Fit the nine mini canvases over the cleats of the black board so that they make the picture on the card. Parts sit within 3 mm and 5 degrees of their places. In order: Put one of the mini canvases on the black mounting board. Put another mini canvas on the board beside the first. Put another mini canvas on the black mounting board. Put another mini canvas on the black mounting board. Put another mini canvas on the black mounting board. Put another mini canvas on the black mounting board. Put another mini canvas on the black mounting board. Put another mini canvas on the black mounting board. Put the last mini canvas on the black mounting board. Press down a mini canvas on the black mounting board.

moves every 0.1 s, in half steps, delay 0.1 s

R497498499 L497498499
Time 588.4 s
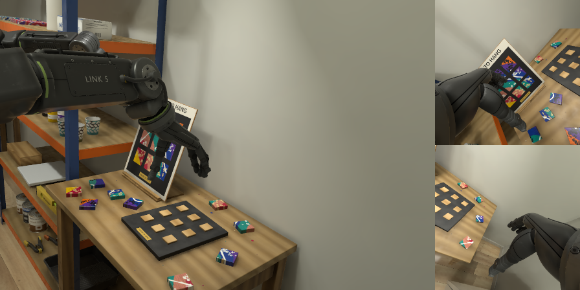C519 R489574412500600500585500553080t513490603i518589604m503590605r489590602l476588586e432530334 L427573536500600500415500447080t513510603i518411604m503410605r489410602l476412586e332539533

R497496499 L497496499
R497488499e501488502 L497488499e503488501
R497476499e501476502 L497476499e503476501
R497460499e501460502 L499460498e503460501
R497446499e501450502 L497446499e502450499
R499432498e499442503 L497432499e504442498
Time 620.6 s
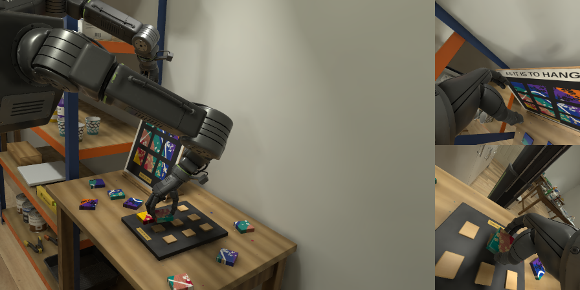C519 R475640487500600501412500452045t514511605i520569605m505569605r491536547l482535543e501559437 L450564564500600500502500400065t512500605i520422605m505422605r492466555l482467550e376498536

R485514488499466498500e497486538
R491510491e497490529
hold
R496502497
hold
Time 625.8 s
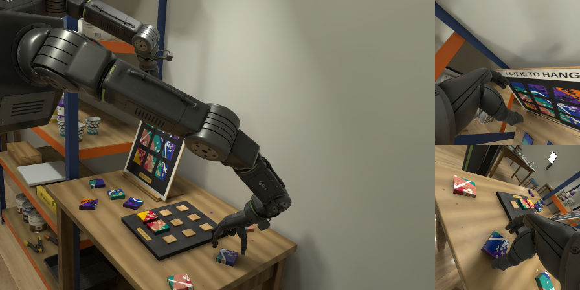C519 R526647463500600500405500531066t512500605i520578605m506579605r492534555l482533550e503556425 L450564564500600500502500400065t512500605i520422605m505422605r492466555l482467550e376498536

R496522497
R495526498t500502500i500497500m500497500
R497526499t500507500i500492500m500492500
R496524500t500511500i500488500m500488500
Rt500511500i500490500m500490500
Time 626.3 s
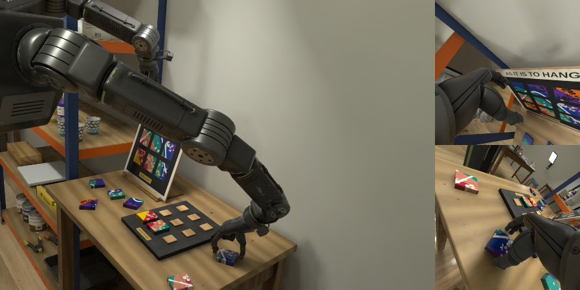C519 R526652463500600500405500531057t512504605i520573605m506574605r492534555l482533550e502559428 L450564564500600500502500400065t512500605i520422605m505422605r492466555l482467550e376498537

Rt500503500i500495500m500495500
Ri500499500m500499500
R496500497t501507500i500497500m500497499r500500499l500500499
Rt501514499i499494500m500494499r500500497l500500498
Rt501515498i499493499m500493498
Rt501516498i499492499m499492498l501500498
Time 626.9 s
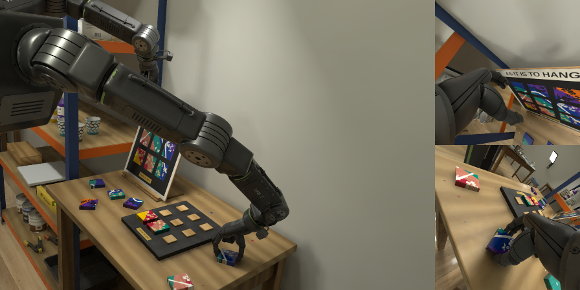C519 R526653463500600500405500531046t513509605i520568606m506568605r492534554l482533549e501562430 L450564564500600500502500400065t512500605i520422605m505422605r492466555l482467550e376498536

Ri500491499m499491498r500500498l501501498
R496496500r500500498
R497486499m500492499r500500498l500500498
R496470500500502500500
R489440505500506500500i499492499r500500498l500500498
R475418513500512500500e530424440
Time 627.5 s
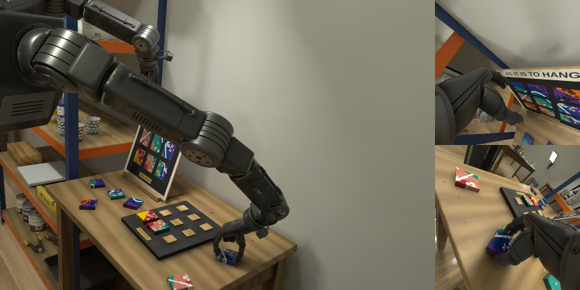C519 R526652463500600500405500531045t513509605i520567605m505567605r492534551l482533545e501560429 L450564564500600500502500400065t512500605i520422605m505422605r492466555l482467550e376498536

R455420526500524500500e524420434
R432438539500536500500r500501498l500501499
R417462549501544502500
R410480557501548502500
R409492558501548502500
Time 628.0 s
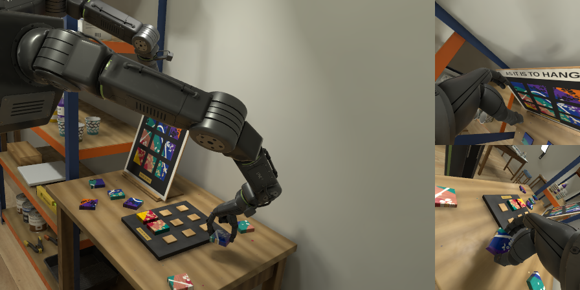C519 R518640468501600499411501545045t513509605i520567605m505567605r492534548l482534544e506547417 L450564564500600500502500400065t512500605i520422605m505422605r492466555l482467550e376498537

R410498557501548502500
R417504554503546501500
R425506547503542501500
R439510538503534501500
R452512529503524501500
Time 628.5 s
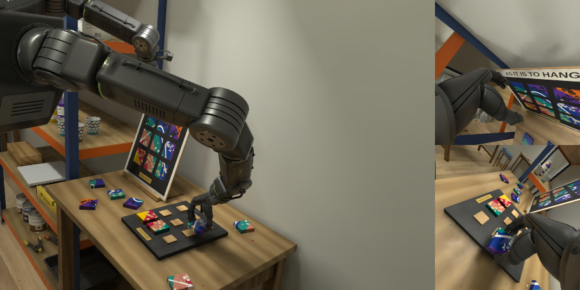C519 R503640479501600499428501570045t513509605i520567605m505567605r492535548l482535543e506545413 L450564564500600500502500400065t512500605i520422605m505422605r492466555l482467550e376498536

R467512519501516502500
R480510510
Re502502512
R494502501
hold
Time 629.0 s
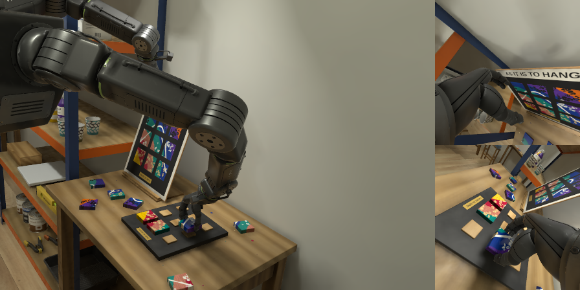C519 R497643483500600500437500578045t513509605i520567605m505567605r492535548l482535543e506547414 L450564564500600500502500400065t512500605i520422605m505422605r492466555l482467550e376498536

hold
hold
Rt500516498r500501499l500501499
hold
R498506501
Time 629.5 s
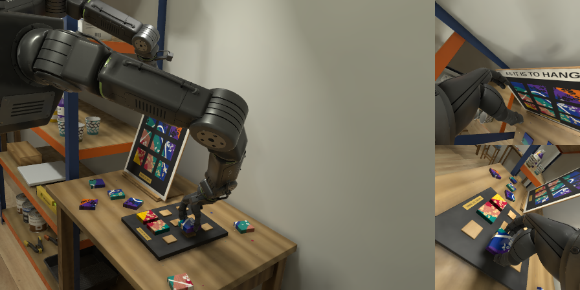C519 R496643483500600500437500578045t512509605i520567605m505567605r492535547l482535543e506546415 L450564564500600500502500400065t512500605i520422605m505422605r492466555l482467550e376498536

R498516501
R498524501
R497526499
R498524501
R496520500
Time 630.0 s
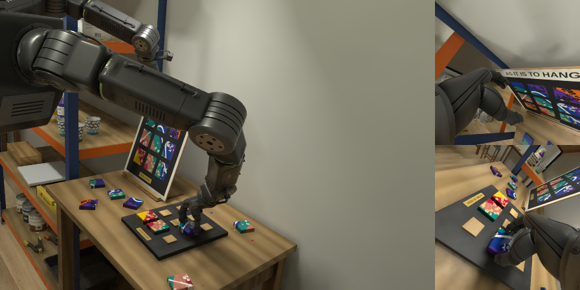C519 R497646483500600500437500578045t512509605i520567605m505567605r492535547l482535542e505548416 L450564564500600500502500400065t512500605i520422605m505422605r492466555l482467550e376498536

R497516499
R497512499
R497506499
hold
hold
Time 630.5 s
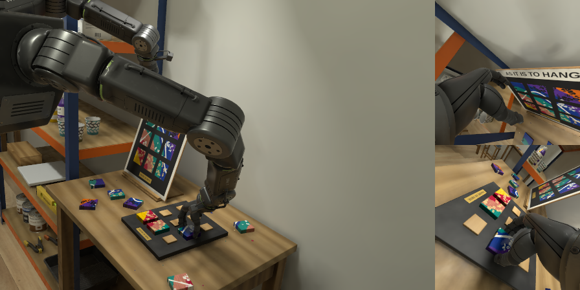C519 R497649483500600500437500578045t512509605i520567605m505567605r492535547l482535542e505551418 L450564564500600500502500400065t512500605i520422605m505422605r492466555l482467550e376498536

R499500498t500512499i500494500m500494499r500501500
Rt500504500i500498500m500498500r500501500
Rt500499500i500501500m500501500r500499500
R498500496t500499500i500501500m500501500r500499500
Rt500498500i500502500m500502500
Rt500498500i500502500m500502500
Rt500497500i500502500m500502500
R497494499t500499500
R497482499i500502500m500502500r500500501l500500501
R495466503t500501500r500499503l501497503
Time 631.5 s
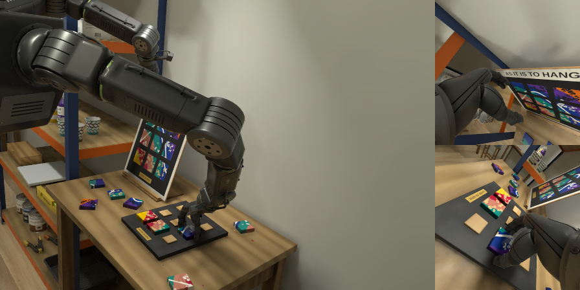C519 R497650483500600500437500578053t512505605i520571606m506571606r492535547l482535542e505551417 L450564564500600500502500400065t512500605i520422605m505422605r492466555l482467550e376498536

R483440511500510500500l500499503
R469422523500520500500r500499506l500498505
R459430530500528500500e512448501
R457450531500530500500l500500503
R457468531500528500500r500500502l501500502
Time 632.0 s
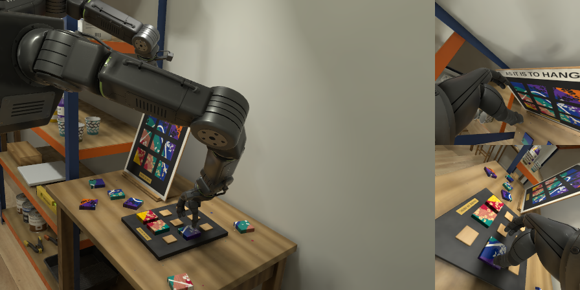C519 R494640485500600499443501582053t512506605i520572606m506572606r492534553l482533548e506544415 L450564564500600500502500400065t512500605i520422605m505422605r492466555l482467550e376498536

R459480530500526500500r500500502
R452482529501524502500e506478533
R453482527501526502500t501497500i500503500m500503500e498512501
R445480533501532502500t501494500i500507500m500506500e492542480
R442480541500542500500i500506500e486564473
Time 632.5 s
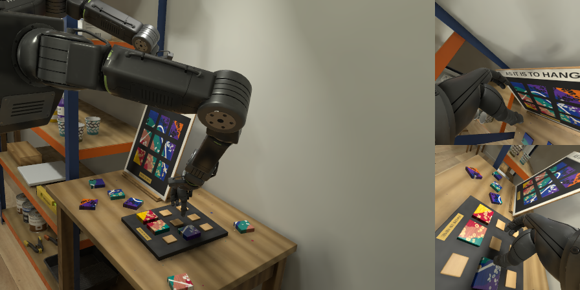C519 R486636491500600499458501591054t512506605i520573606m506573606r492534555l482533550e508539420 L450564565500600500502500400065t512500605i520422605m505422605r492466555l482467550e376498536

R436478551501550497500 L496498497
R426478565503560496500
R414478578503570496500
R403484586504578498500
R396488590504582498500m500501500
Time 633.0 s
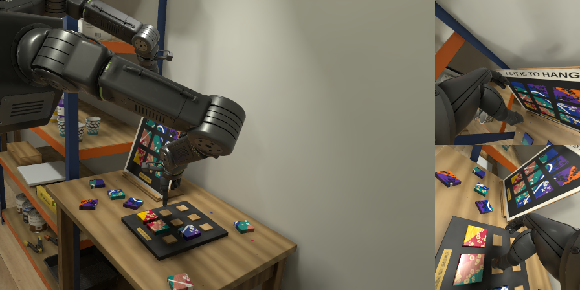C519 R473632500500600498487502599065t513500605i520578606m506578606r492534556l482533550e505552419 L450564564500600500502500400065t512500605i520422605m505422605r492466555l482467550e376498536

R388498589504582498500e439610617
R387506587504580498500e424602632
R399512575504570498500e420586624
R415516562504558498500e423566607
R425518550502548499500e437530609
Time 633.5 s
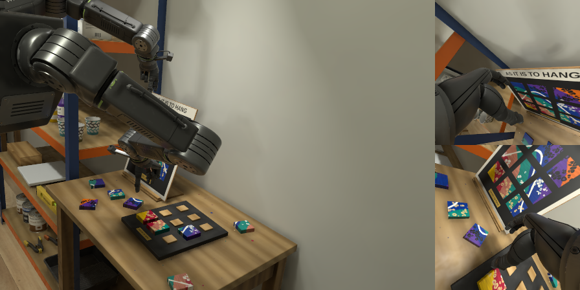C519 R454632517499600499538501592066t513500605i520578606m506579606r492534556l482533550e494571439 L450564564500600500502500400065t512500605i520422605m505422605r492466555l482467550e376498536

R427520546500542500500e456456655
R422526554498548501500e441390713
R422532563498558496500e402368733
R429538568499564494500e367394701
R436538567499564494500e353440648
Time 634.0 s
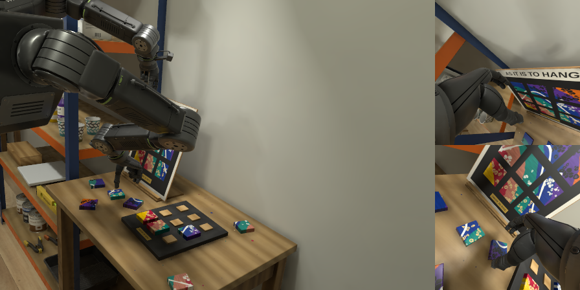C519 R438638527497600499565502576066t513500605i520579606m506579606r492534556l482533550e482565470 L450564564500600500502500400065t512500605i520422605m505422605r492466555l482467550e376498536

R444536553500550496500e373484590
R456536536501536497500e401512549
R472530519
R487522509502510499500
hold
